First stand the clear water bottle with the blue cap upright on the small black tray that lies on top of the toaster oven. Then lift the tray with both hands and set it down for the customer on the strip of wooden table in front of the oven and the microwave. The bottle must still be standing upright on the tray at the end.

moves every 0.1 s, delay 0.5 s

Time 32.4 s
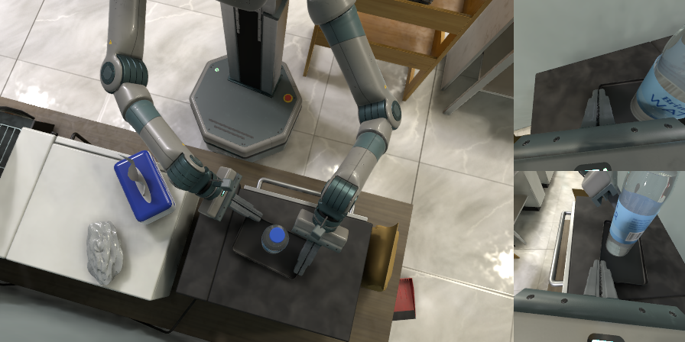C576 R501785286564571470458500409002e410751377 L527785249470571436409500542002e586774359

hold
R501497507 L501496507
R503496512499499500500 L503496513500499500500
R507496522499498500500 L508496523500498500500
R511495531500497500500 L513495534500497500500
R515494543500496500500 L519495547500497500500e526506529
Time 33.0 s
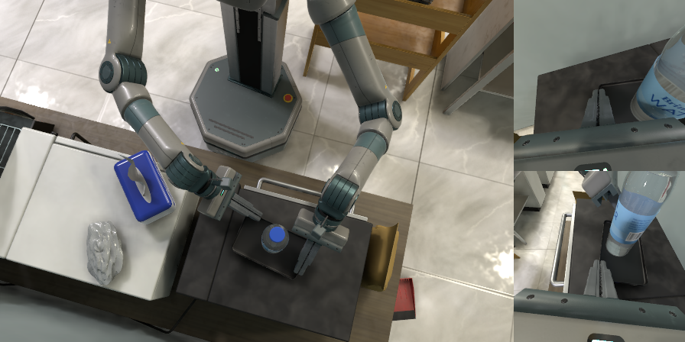C576 R500783286564571470458500409002e410750377 L527783249470571436409500542002e586773358

R518495552500496500500 L523495557500496500500
R520495559500495500500 L525496563500496500500
R522496562500495500500e492520511 L526496566500495499500
R522496562500494499500 L527496567500495499500
R522497563500494499500 L527497567500495499500
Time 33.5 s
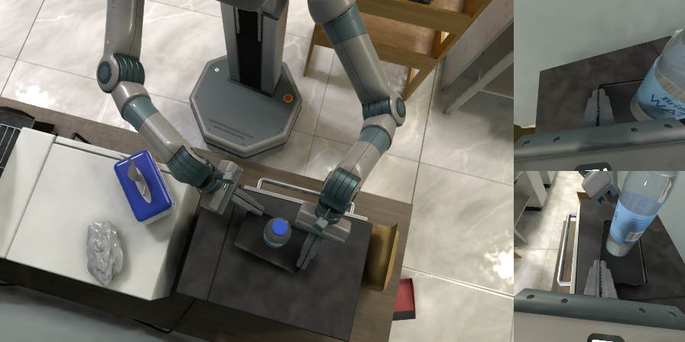C576 R502782291565571471459500409002e408752378 L529782255471571435409500541002e590774362

R522499562500494499500 L527499568500495500500
R522503562500494500500 L527503567501495500500
R522510560500495500500 L527510566501495500500
R522519558500495499500 L526519562501496499500
R521531552500496499500 L525531556500496499500
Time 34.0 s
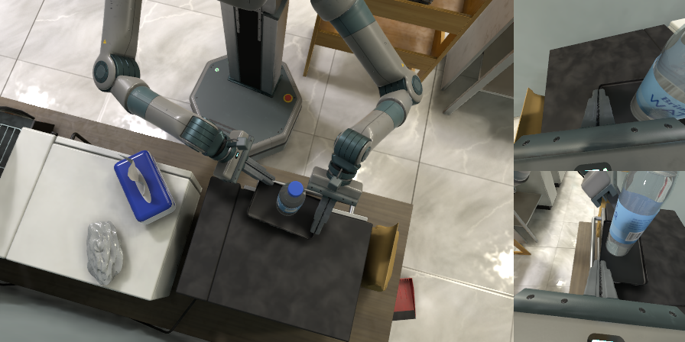C576 R510781313566571475464500407002e403758382 L539781278475570433406500535002e604776380

R519541543500496500500 L522541547500496500500
R516550530500497500500 L518551533
R512557516 L514558519
R508562503 L509562505
R505564493 L506564495
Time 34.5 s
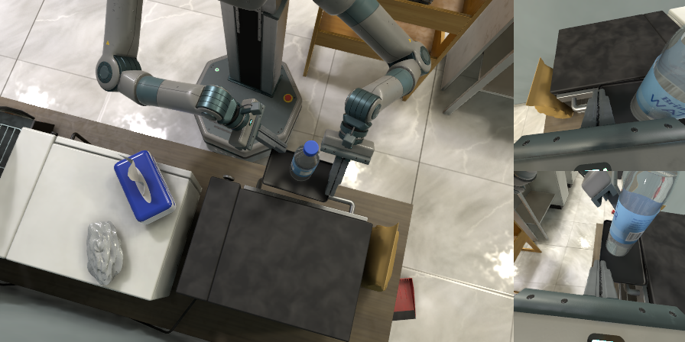C576 R519784337567571479471500404002e402766386 L550784304479570432404500529002e612780405

R503564487 L503564488
R502563485 L502564485
R501563485 L501564485500500500500e481516502
R501562485 L501563486e482514499
R501562485 L501562486
